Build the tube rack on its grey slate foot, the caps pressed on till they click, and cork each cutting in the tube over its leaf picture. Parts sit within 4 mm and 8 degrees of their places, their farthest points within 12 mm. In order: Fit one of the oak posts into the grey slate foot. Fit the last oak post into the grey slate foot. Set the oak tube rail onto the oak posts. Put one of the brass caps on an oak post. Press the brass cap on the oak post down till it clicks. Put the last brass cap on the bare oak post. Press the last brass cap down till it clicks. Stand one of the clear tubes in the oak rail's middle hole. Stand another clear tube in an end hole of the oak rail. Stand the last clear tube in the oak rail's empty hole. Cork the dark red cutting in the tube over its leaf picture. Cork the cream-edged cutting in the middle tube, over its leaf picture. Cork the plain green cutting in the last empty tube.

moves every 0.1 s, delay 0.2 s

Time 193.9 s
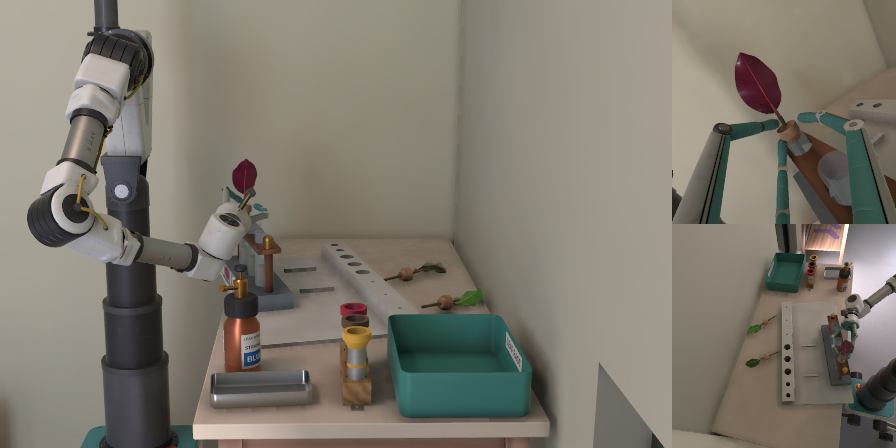C514 R443634824505501600545589497039t500482700i530515699m477510699e370611699

Ri497499500m504497500
Ri496498500m507495500
Ri496498500m506496500
R500500501i496498500
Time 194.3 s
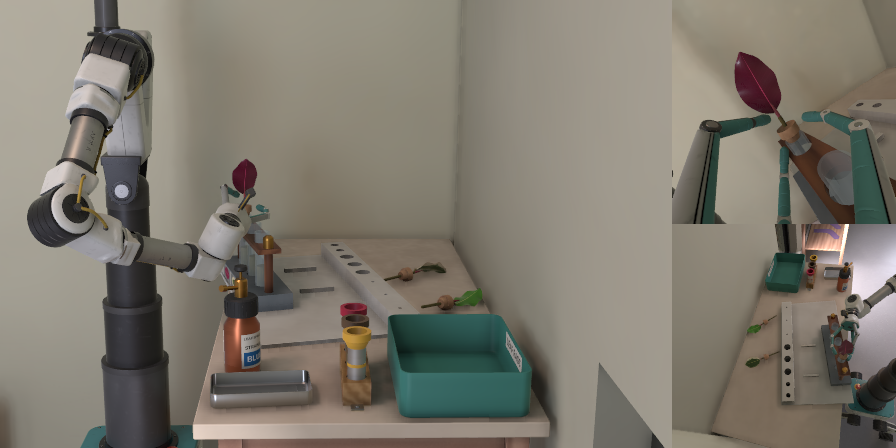C514 R443635824505501600545589497057t500470700i532518699m468519700e370611699

Ri496498500
hold
hold
hold
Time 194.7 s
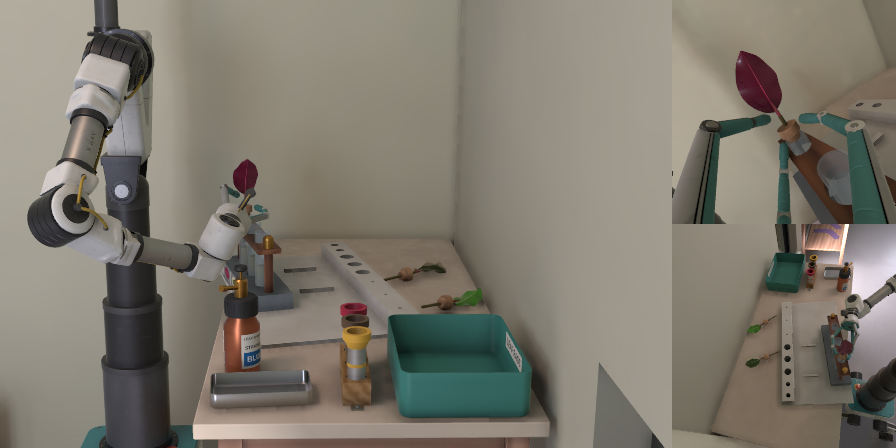C514 R443635824505501600545589497048t500470700i527516699m474515700e370611699

R499498501497498500500
R500497500493497499500
R500496498487495498500
R501496497483494498500
R500495496481492497500
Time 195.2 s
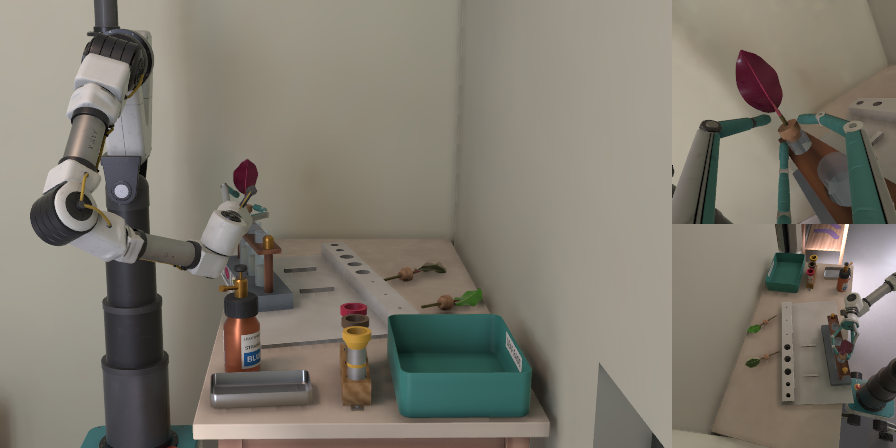C514 R443635824502506600546589494048t500470700i526515699m474515700e372610698

R500495496480492497500
R499494496479492497500
R499494496479493497500
R499494497479494497500
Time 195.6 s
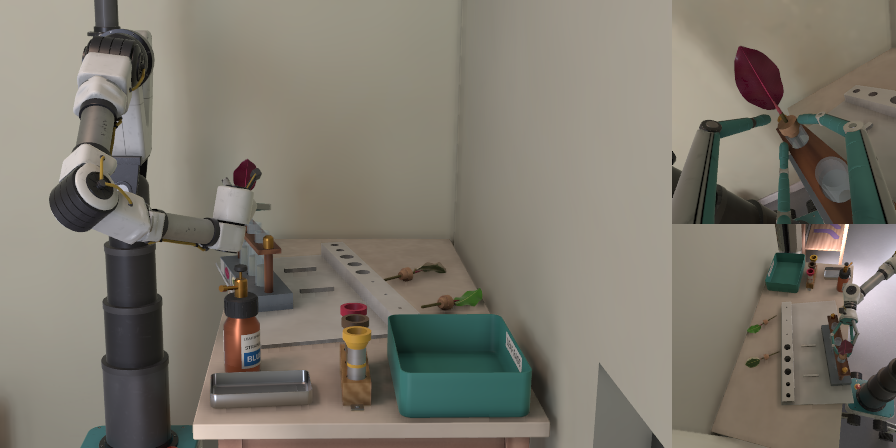C514 R442635822495528596550584479048t500470700i526515699m474515700e384600690

R498494497479494496500
R498493498478494496500
R498493497478495496500
R498493498478496497500
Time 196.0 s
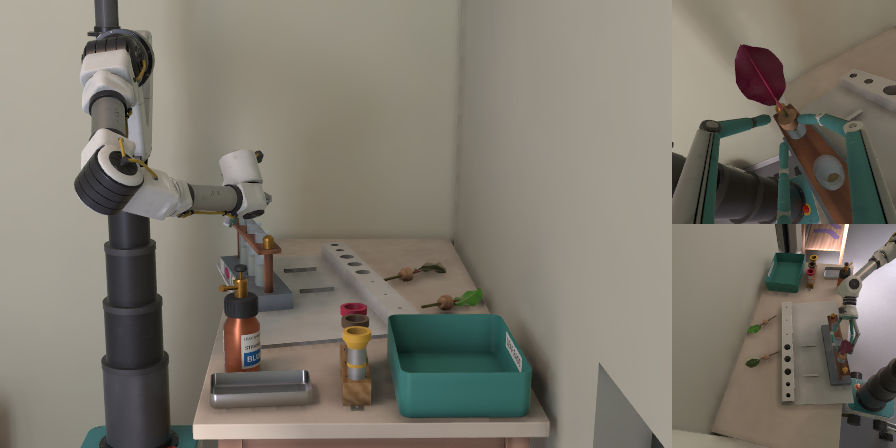C514 R442635819490551586556574463048t500470700i526515699m474515700e397591686

R497492498478496497500
R498491501478496496500
R499489504478497496500
R500489507477498496500
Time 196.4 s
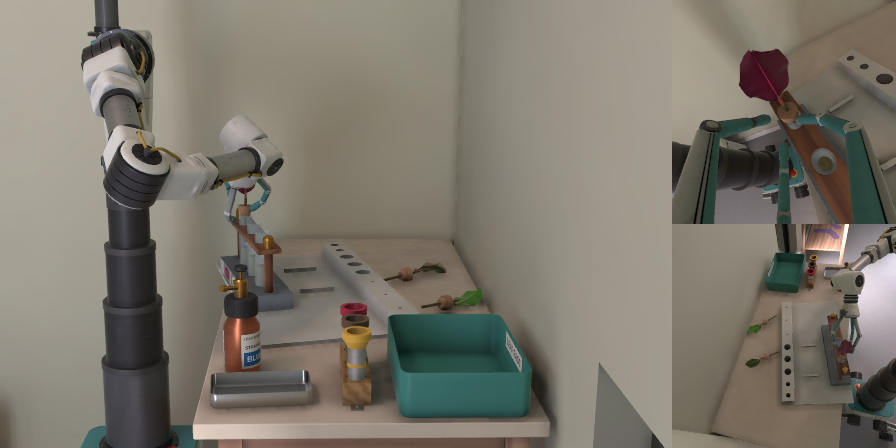C514 R441634817489571569561560448048t500470700i526515699m474515700e409589687

R500490510477499496500
R500491512477500496500
R501492514477502496500
R501492515478503497500
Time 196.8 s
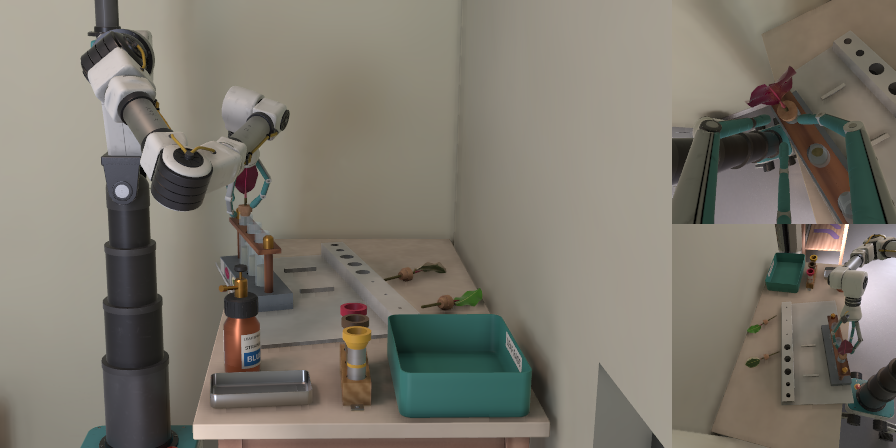C514 R442632818492587548566541437047t500470700i526515699m474515700e427592698

R501493516478504497500e562488560
R501494517479506498500e558477560
R502495517479508498500e553470558
R502497516482509499500e542469551
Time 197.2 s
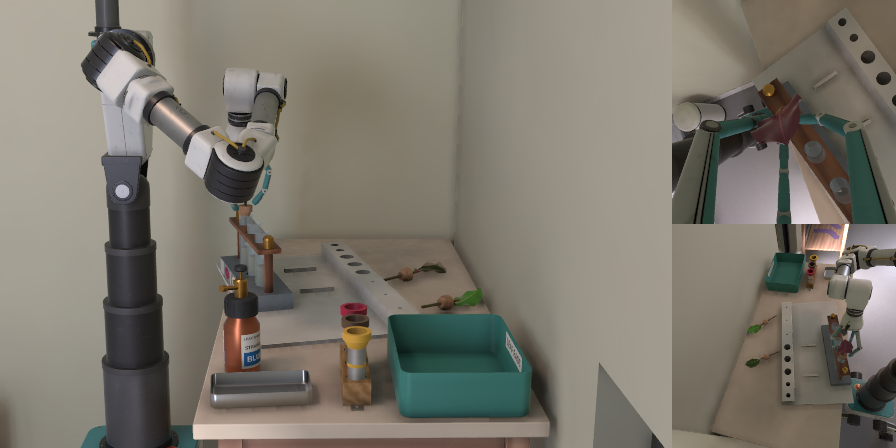C514 R443630821497597524564520426047t500470700i526515699m474515700e449593719

R502499514486509499500t500504500i498499500m503498500e531471540
R501501510490507500500t500509500i493496500m508496500e520478526
R500502506494506500500t500513500i490494500m511494500e512484513
Rt500506500i490494500m510495500e505491504
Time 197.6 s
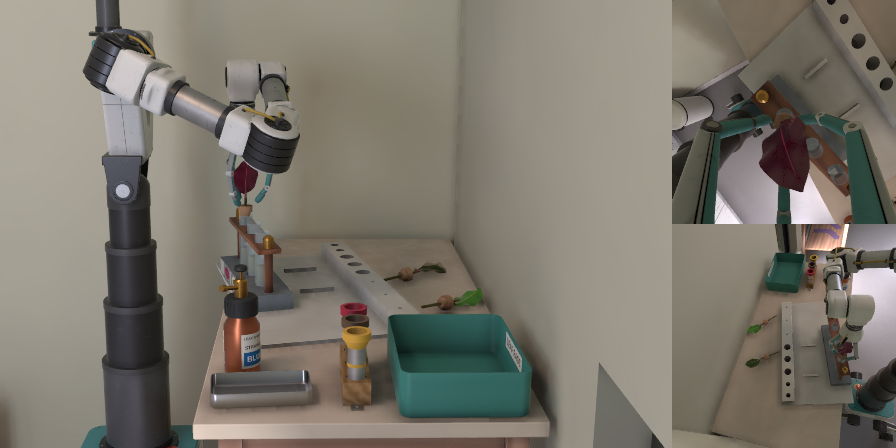C514 R444630825500600504556503417044t500473700i525515699m476514700e465583739

R499501501t500505500i496498500m505497500
Rt500501500m501499500
Rt500507498i496497498m505497498
Rt500501500i498499500m501499500
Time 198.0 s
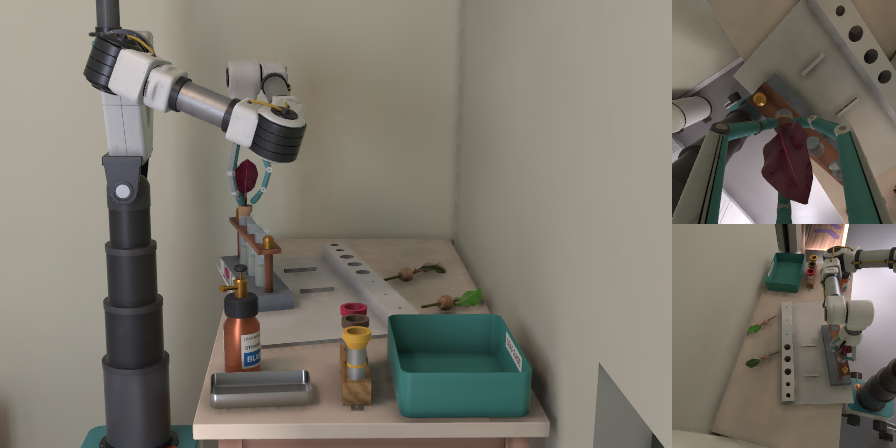C514 R444630825500600500553500415021t500483700i515509699m486508700e469579743

Rt500503499i497498499m504498499
R499501502t500498501i500500501m498501501e500496497
R499504502i500500501e501493496
R499506502e501492496
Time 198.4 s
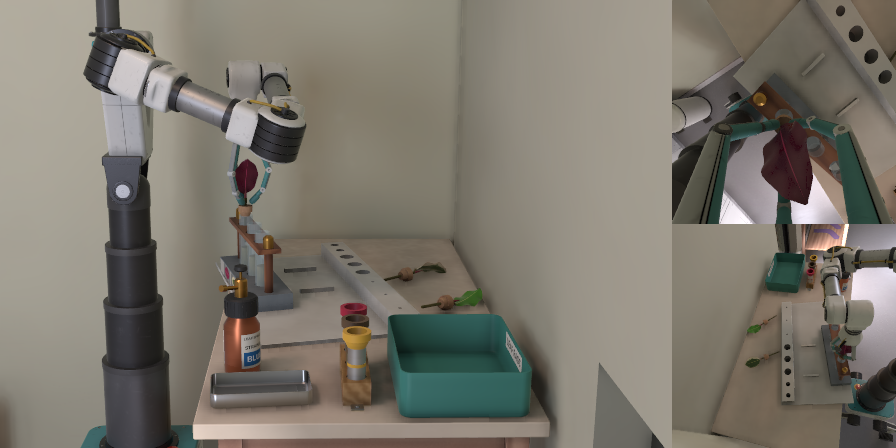C514 R444631825500600500553500415015t500486699i513507698m489506699e469579743

R499508501e501491494
R499509501e501491494
R499510500e501490493
R499511501e500494494
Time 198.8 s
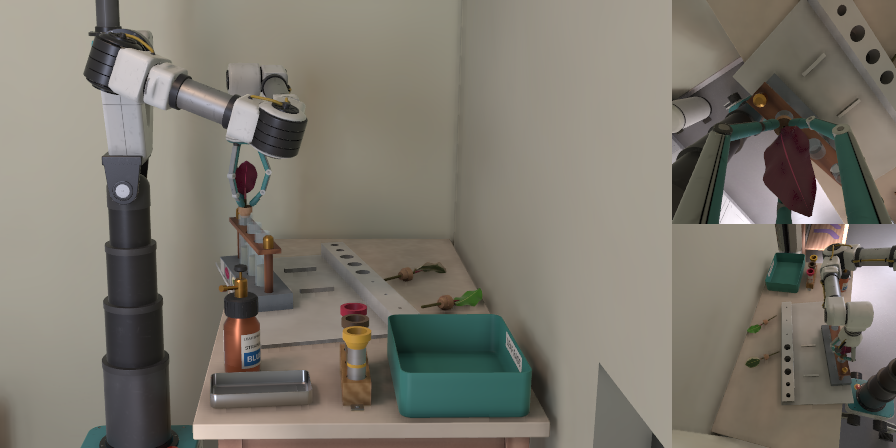C514 R444632826500600500553500415017t500485700i513507699m488507699e469576743

R499512501m499501501e500494495
R499512501
R498514501i501501501m498501502
R499514501t500499500
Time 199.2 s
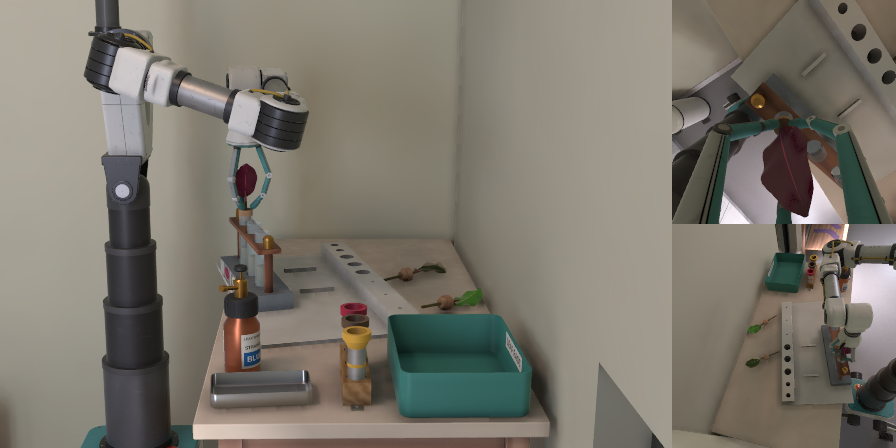C514 R444634826501600500553500415017t500485700i513507698m488507698e470573742

R499514501t500501500m498501502
Rt500505499i495497500m504497500
Rt500507498i492495499m507495499
hold
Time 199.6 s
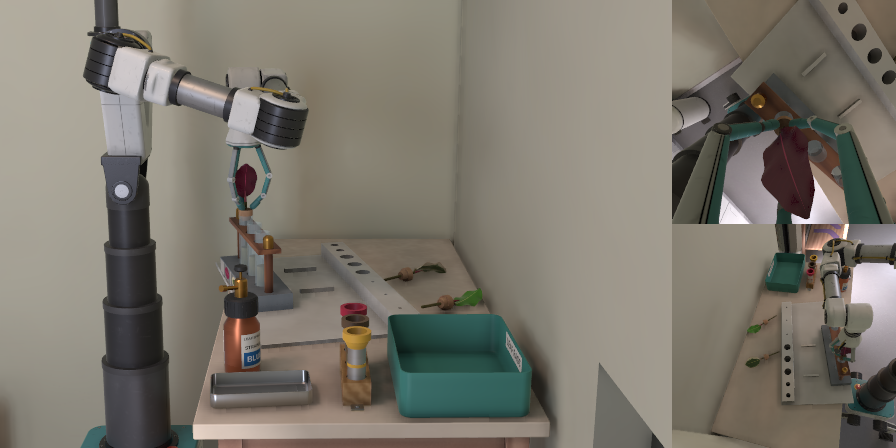C514 R444634825501600500553500415017t500486699i513508698m487508697e471571742

Ri495496499
hold
hold
hold
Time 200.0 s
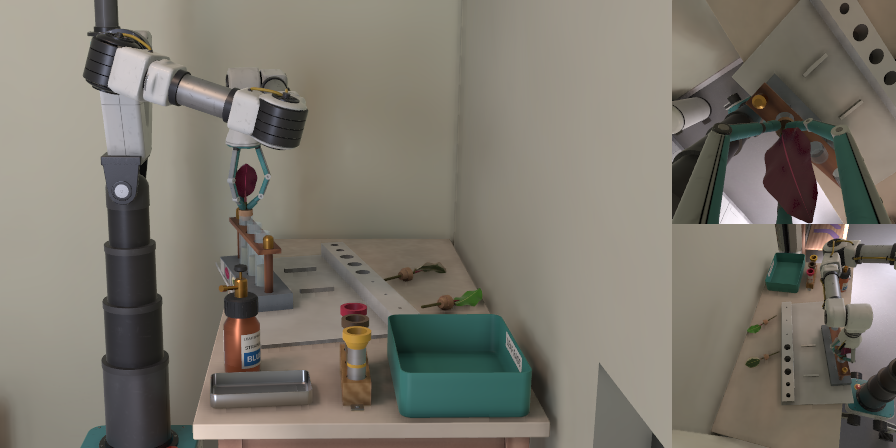C514 R444635826500600501553501415008t500488697i507505696m492506696e470572742

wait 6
R500507500m502498500
R500503500t500501500i500499500m501499500
R500499500t500499500i501500500m499500500
R499496500499500500500i501501500m499501500
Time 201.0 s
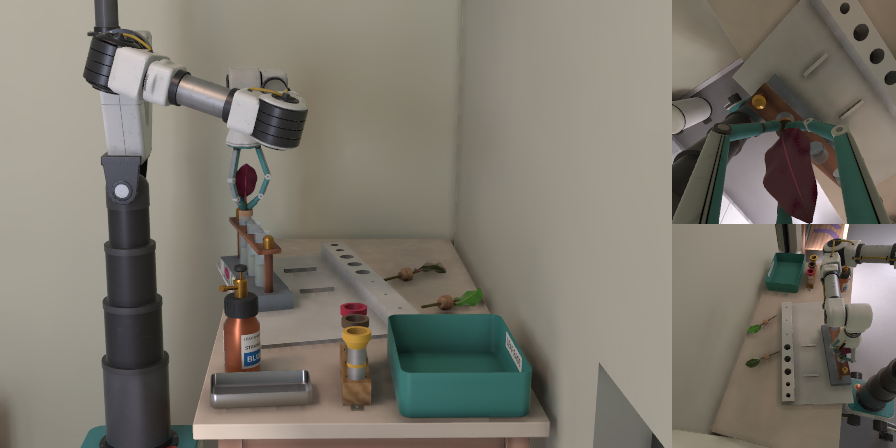C514 R444635826500600501553501415008t500488697i507505696m492506696e470572741

R499493500t500498500i501501500m498501500
R498492501t500497500i502502500m498501500
R498492502t500493501i507504501m494503501
R498493502t500487501i513507502m488507502
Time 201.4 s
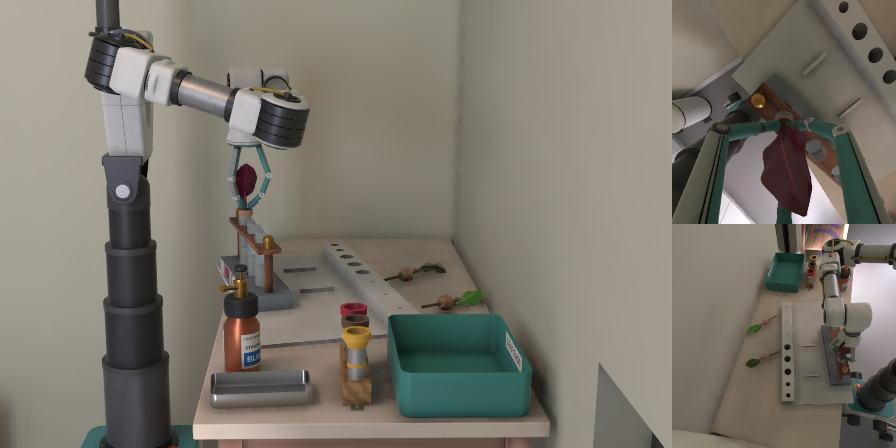C514 R444633825500600500553500415011t500486697i508506696m490507696e471571742

R499493501t500487501i514507502m487507502
R501493501500501499500t500491501i511505502m490505502
R508494501502502497500t500496501
R518497502504505494500i503502501m497501501
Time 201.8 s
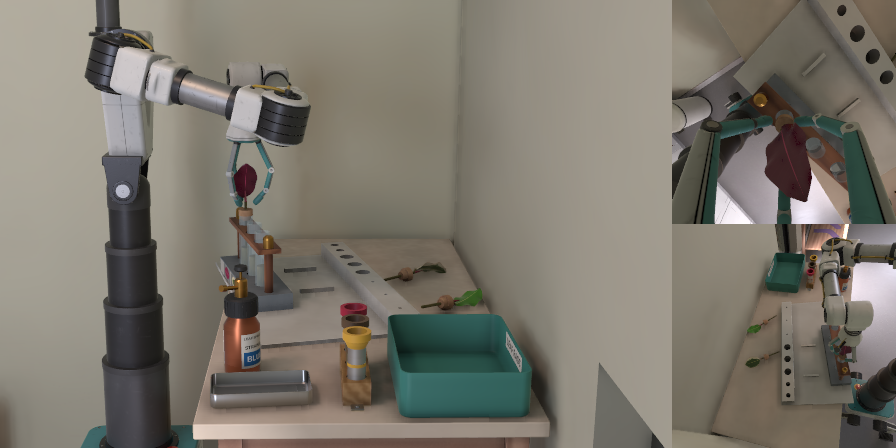C514 R444631826500600500553500415041t500472699i522513698m477514698e471570742

R533505502506508491500
R545513503508511489500
R553520504509513489500
R557523504508515490500
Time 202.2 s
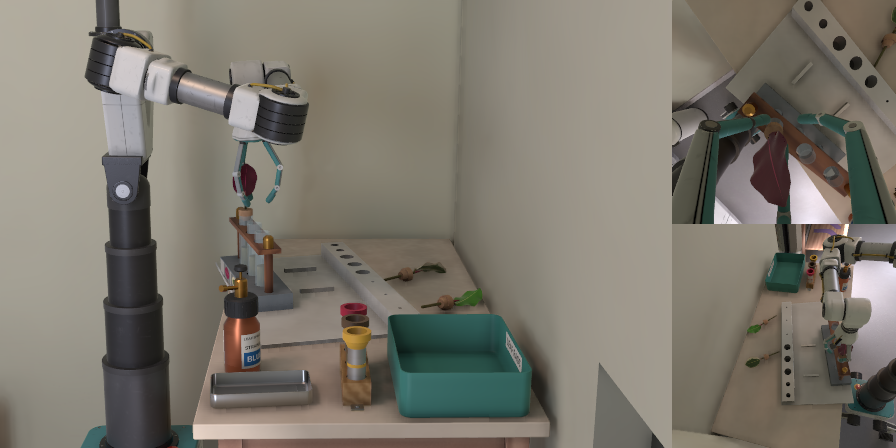C514 R452631826507600505548501412048t500470700i526515699m474515699e471569739

R558524504507516492500
R559523504506517493500
R560523504506517495500
R560522504505517497500
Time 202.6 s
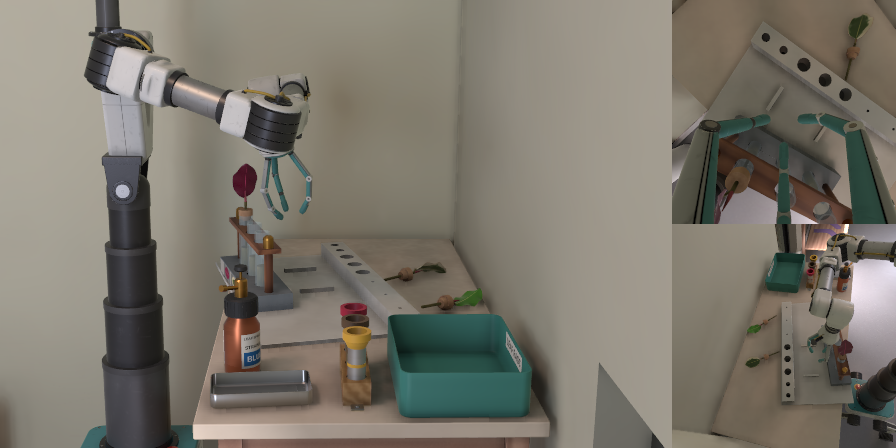C514 R473639828519597512531505405048t500470700i527515699m474515699e467572732

R562521503504518500500
R561520504503519502500
R562519504502519503500
R562518504501519505500
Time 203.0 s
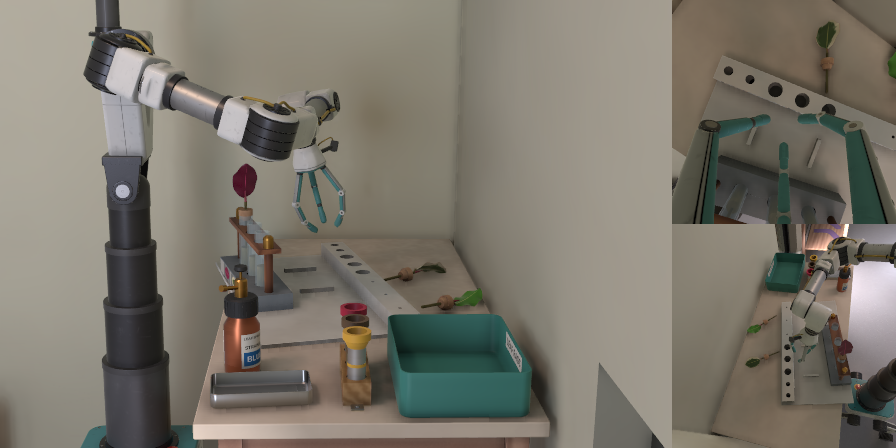C514 R495647830523596512511510401048t500470700i527515699m474515699e466576732

R563518503500519506500
R564517502500520508500
R563517502499520509500
R561516502499519509500
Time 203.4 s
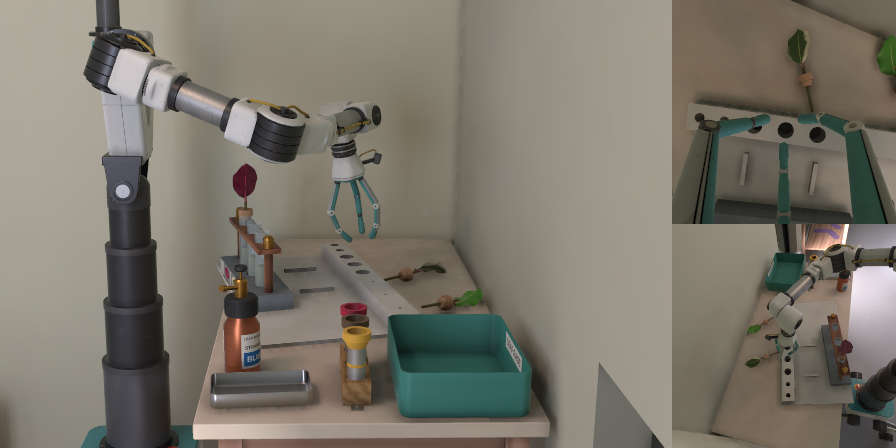C514 R516654831519598508487511401048t500470700i527515699m474515699e468578741

R552517502499517509500
R543516501499515508500
R529514500499511506500
R517512500499507504500
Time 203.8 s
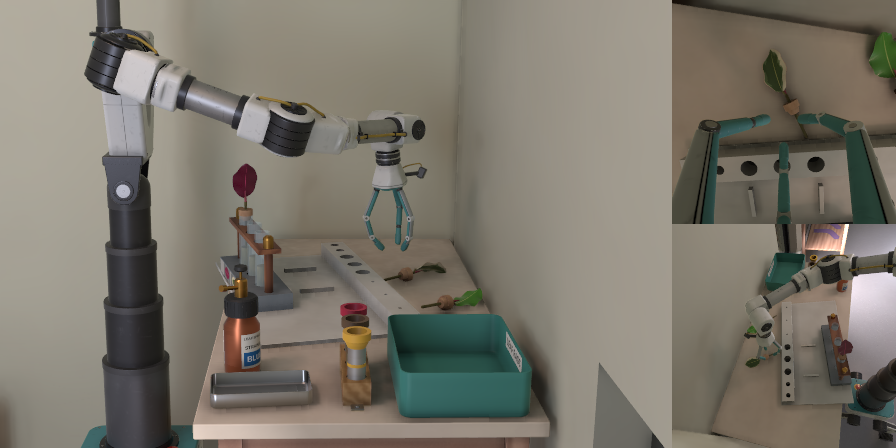C514 R536660831507600504465506407048t500470700i527515699m474515699e472578759

R507508500499504501500
hold
hold
hold
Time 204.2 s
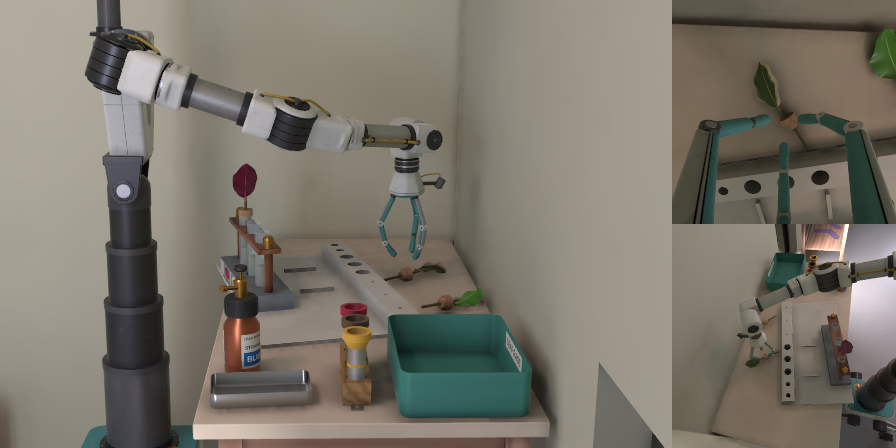C514 R542664831502600502457503410048t500470700i527515699m474515699e473577771

hold
hold
R498499501
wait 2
R498499500
hold
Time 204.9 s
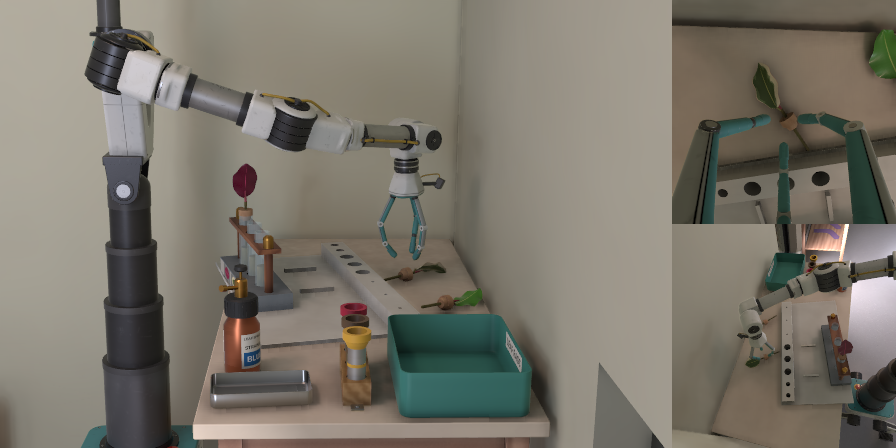C514 R542664831503600502456503410048t500470700i527515699m474515699e473577771

hold
hold
R499508501
R499517502500500501500
R499525502
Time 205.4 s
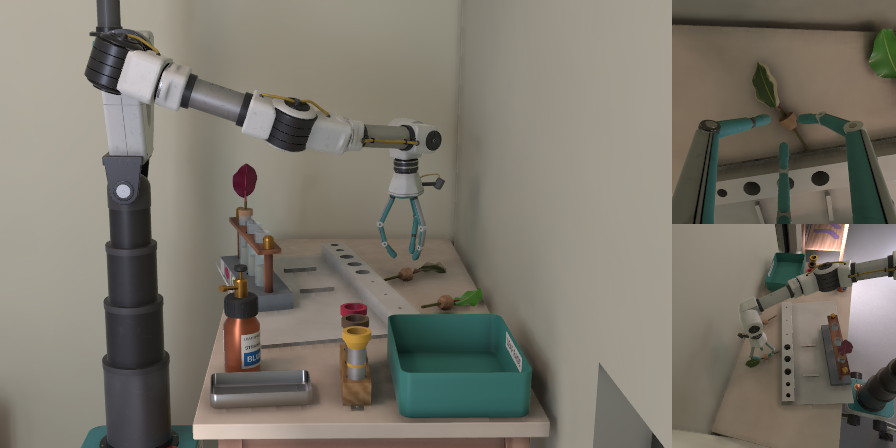C514 R542664831503600502456503410048t500470700i527515699m474515699e473577771

R500525502t500503500i498499500m502499500
R499522501t500505500i496497500m504498500
R499518501t500505500m504498500
R499510501t500505500i496498500m504498500
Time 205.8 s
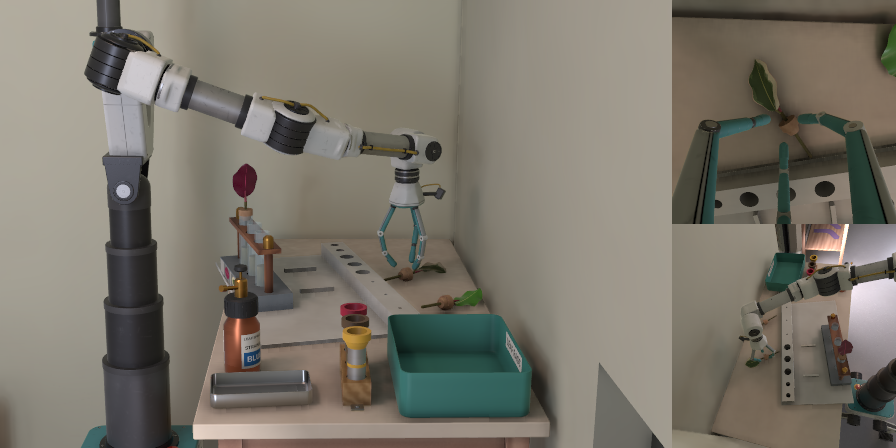C514 R542672831502600502456503410048t500470700i526515699m474515699e472580775

R499504501t500505500i496498500m504498500
Rt500505500i499500500m504498500
Rt500505500i501500500m500501500
Rt500505500m499501500
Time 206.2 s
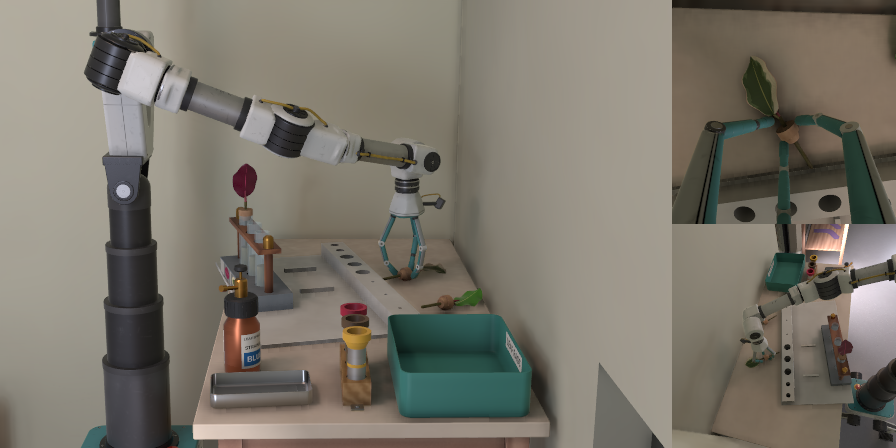C514 R542677831502600502456503410036t500477700i522513700m478512700e471581777

Rt500505500
Rt500505500i499500500
Rt500505500
Rt500505500
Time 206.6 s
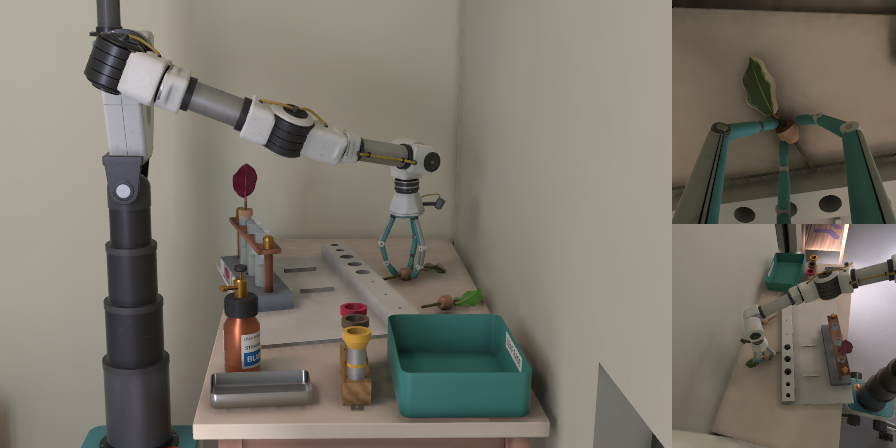C514 R542677831502600502456503410033t500484700i523513700m477513700e471581777

Rt500505500
Rt500505500
Rt500506500
Rt500506500
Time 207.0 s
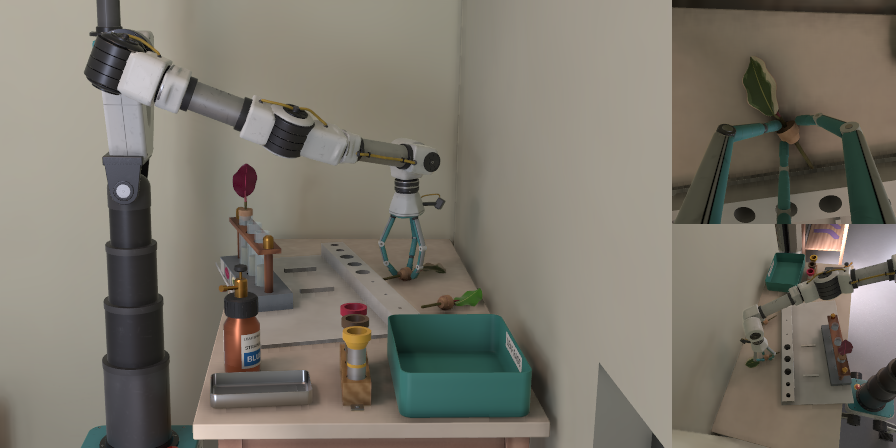C514 R542677831502600502456503410029t500490700i523513700m477513700e471581777

Rt500503499i496497499m504498499
Rt500506496i490493497m509495497
Rm509495498
Ri490493497m508496498
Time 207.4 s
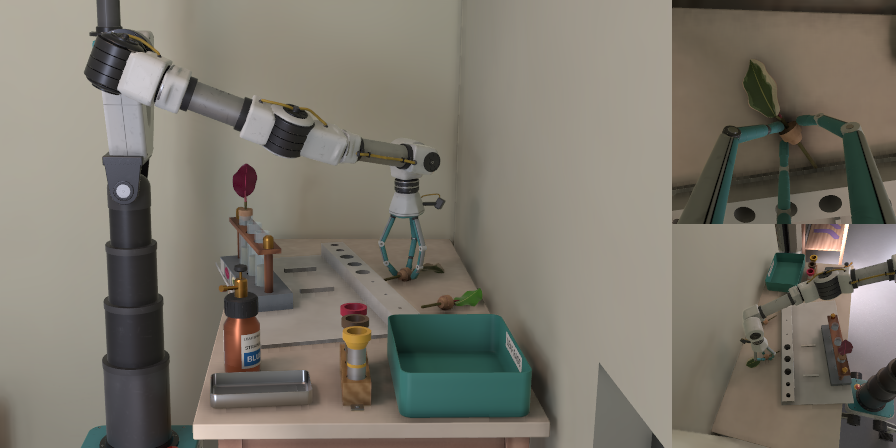C514 R542677831502600502456503410026t500494700i523515700m478513700e471581777

R498497501
R498490500500499500500
R498481500502497501500
R498475498506493502500
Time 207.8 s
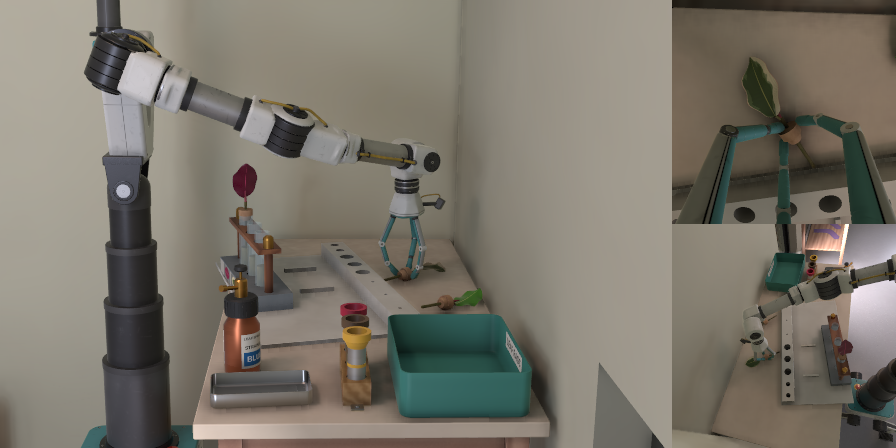C514 R542677831502600502456503410024t500495698i522514700m480511699e471581777

R497473496510490503500
R495472495513487503500
R492470494515486504500
R490469493517486504500
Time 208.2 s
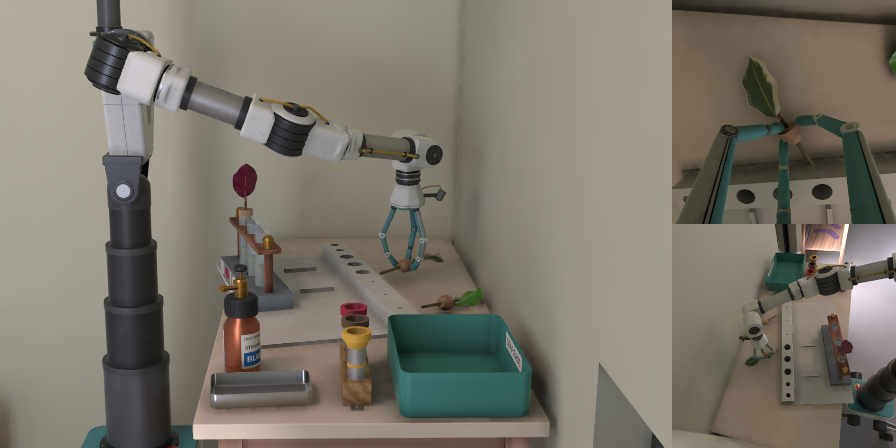C514 R542670831500600508462507408024t500495698i522514700m480511699e472580771

R488468492518486504500
R487468491518487503500
R484467490519487503500
R482466490519489502500
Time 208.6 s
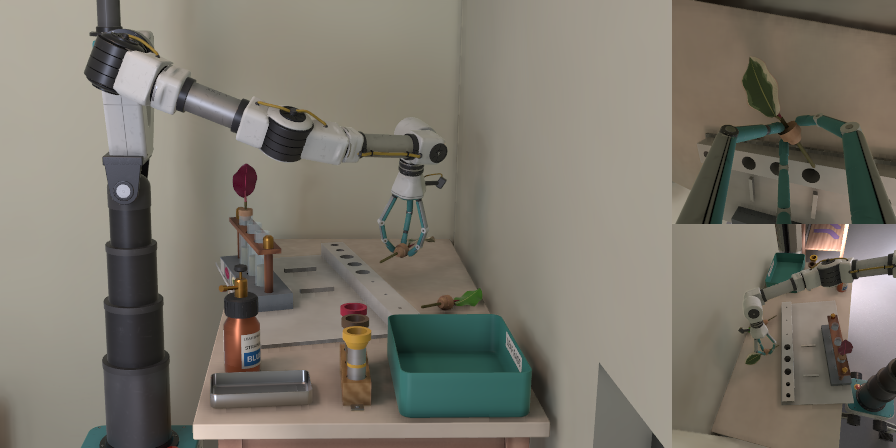C514 R539660830493596526477524406024t500495698i522514700m480511699e471581759

R480465489520490502500
R477465489521491501500
R475465488521492501500
R472465488522493500500
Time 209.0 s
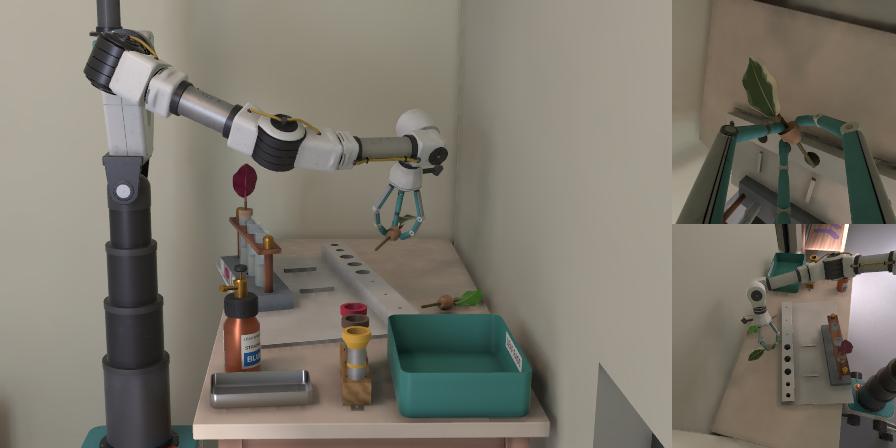C514 R533648827485588545489544411024t500495698i522514700m480511699e468584747

R469465487522495499500
R465466486522496498500
R462466486522498497500
R458467486522499495500e455528462
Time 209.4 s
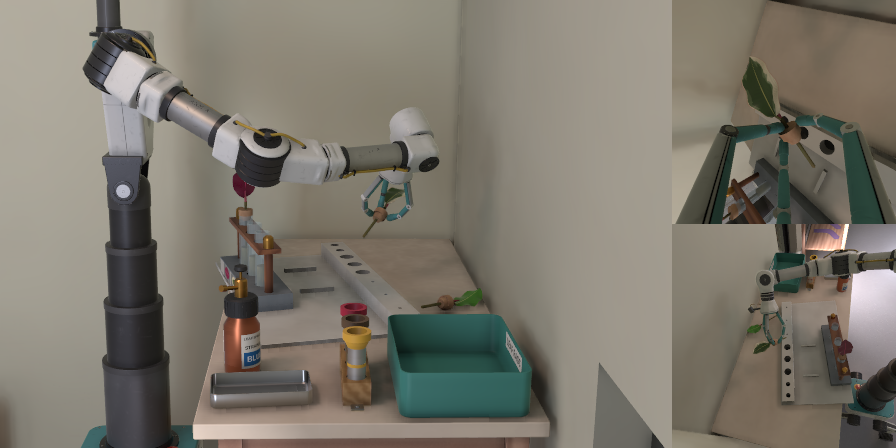C514 R524635824480574564496565424024t500495698i522514700m480511699e460589734

R456469486522501494500
R452471485522501493500
R450473485521502492500
R446476485520503490500
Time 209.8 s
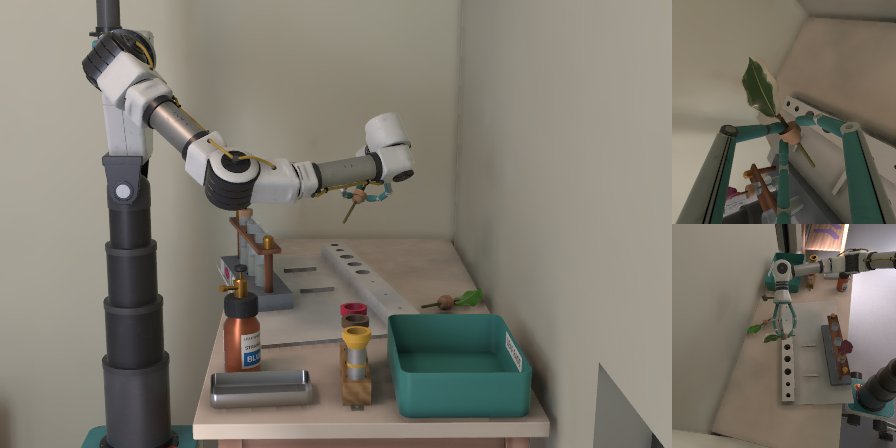C514 R510623820483556581501582443024t500495698i522514700m480511699e445598719

R444479485519504489500t500504499
R441483485519504488500
R439487486518504487500
R437492486517504486500
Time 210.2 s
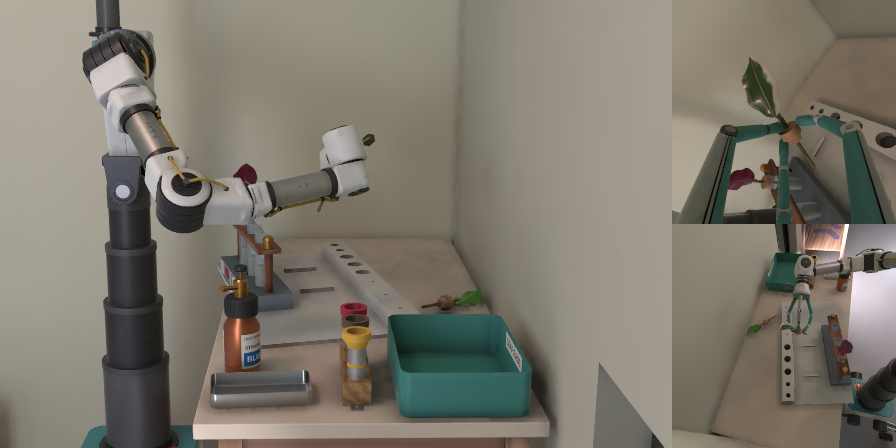C514 R493613814491537593509593464024t500495698i522514700m480511699e423606706

R436497486515504485500
R436503487514503484500
R438509488512502484500
R445514490510501486500
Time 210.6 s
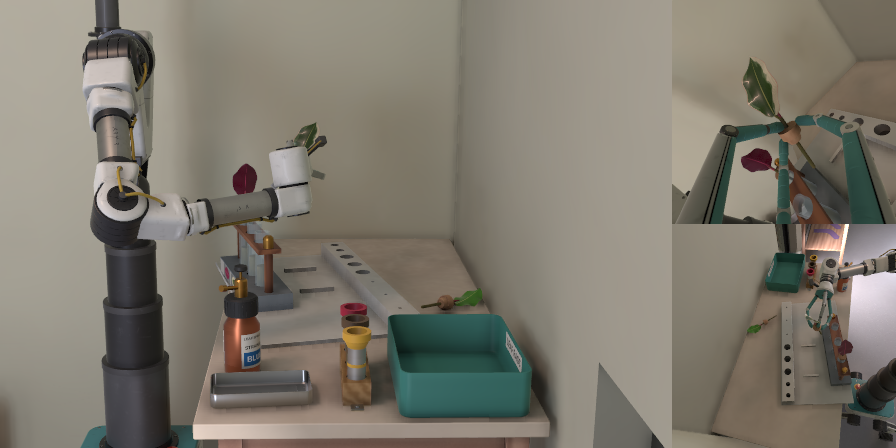C514 R473608809501518598524596483024t500494699i522513700m480511699e394609698

R454518492508500488500
R468518496506499491500
R480516498504498494500
R490510500
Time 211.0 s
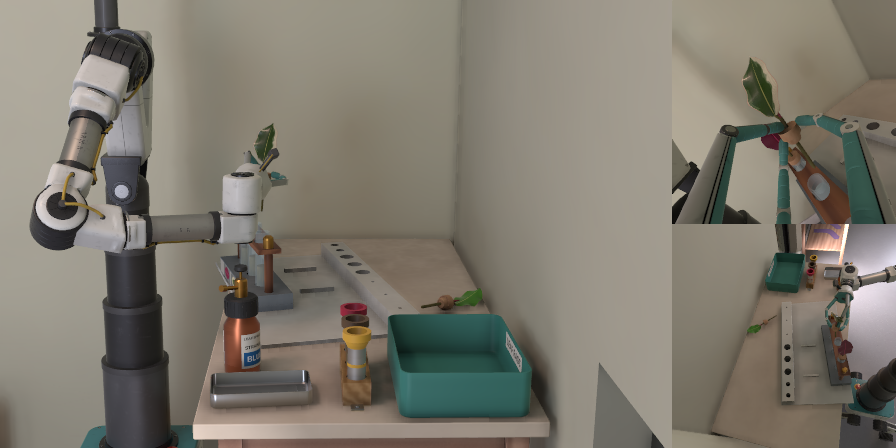C514 R454611804506504600540592494024t500494699i522513700m480511699e367612701

R496505500501499498500
hold
hold
hold
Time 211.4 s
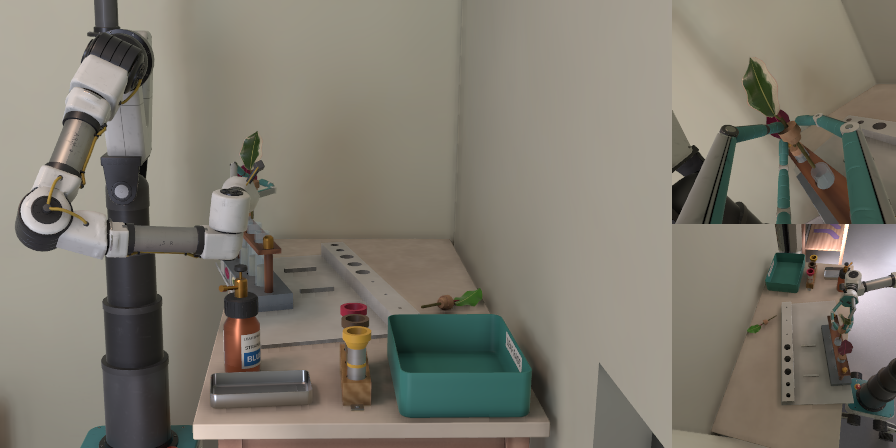C514 R449615803504500600545589498024t500494699i522513700m480511699e360614705

hold
hold
R500499502
R501500502
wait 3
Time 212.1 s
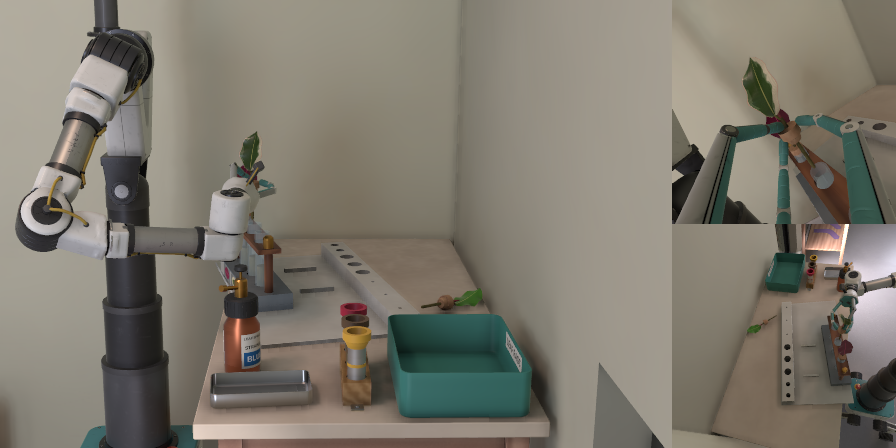C514 R449615803504500600545589498024t500494699i522513700m480511699e361615705

R500502502498500500500
R500507503497500499500
R500515503497500499500
R499523503
R499528502
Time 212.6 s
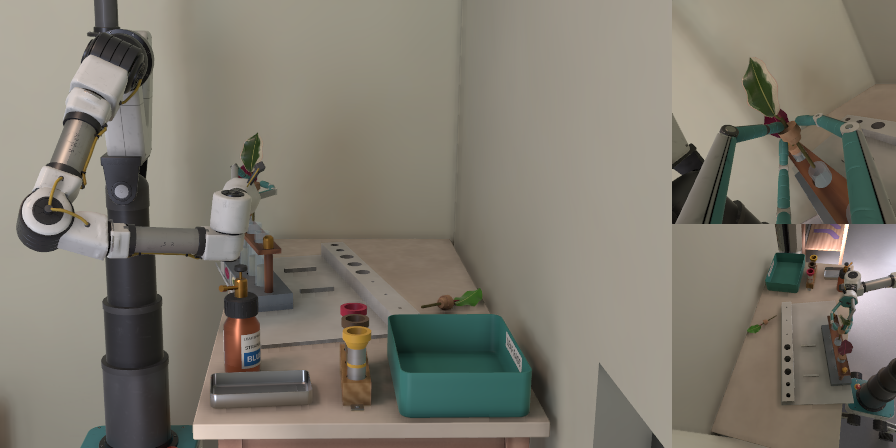C514 R450617803504501600546589497024t500494699i522513700m480511699e361614705

R499529501
R500527501
R500524501
R500518501
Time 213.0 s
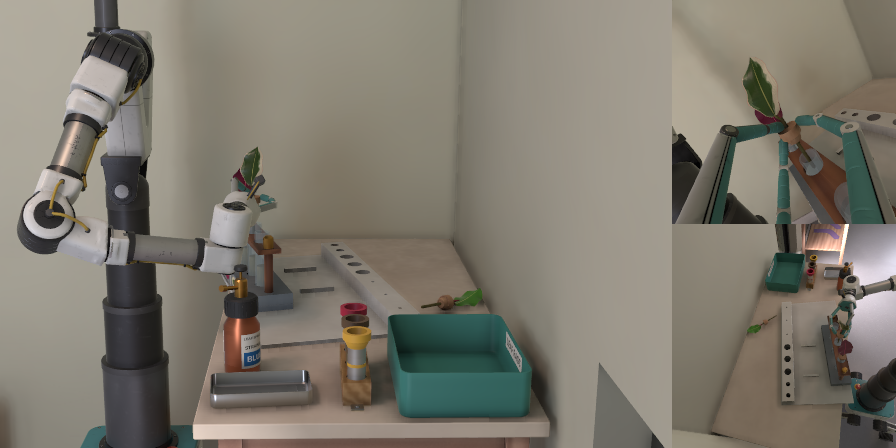C514 R449626804504502600546589496024t500494699i522513700m480511699e361617707

R499513501499500500500
R499509501
R499507501
hold
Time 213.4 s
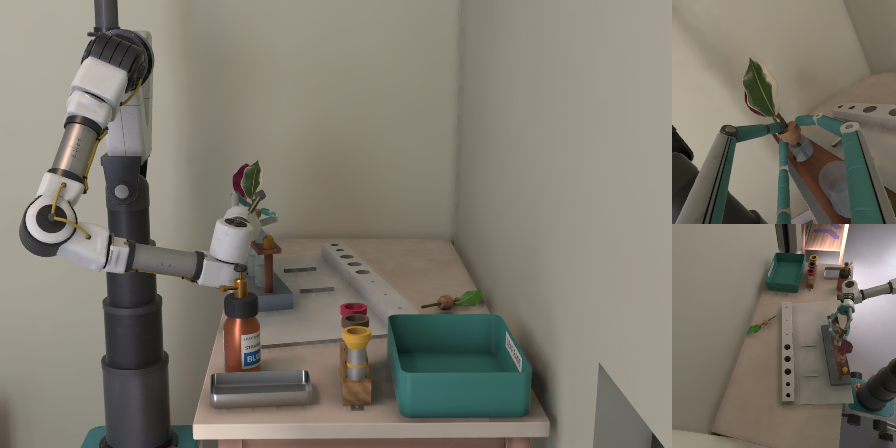C514 R450633804504502600546589496024t500494699i522513700m480511699e361619710

hold
hold
R499499501500500500500t500504498i493497498m505500498
R499498501t500502500i498499500m502500500
Rt500499500i501500500m499500500
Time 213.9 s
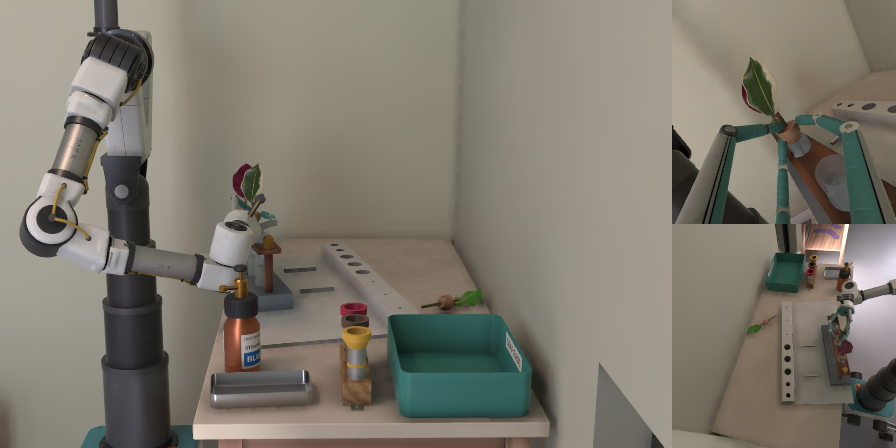C514 R450634804504503600546589496023t500493699i523512700m481509699e361619710

Ri501500500m499500500
Rt500498500i502501500m499501500
Rt500497500i502501500m498502500
Rt500492500i505502500m495504500
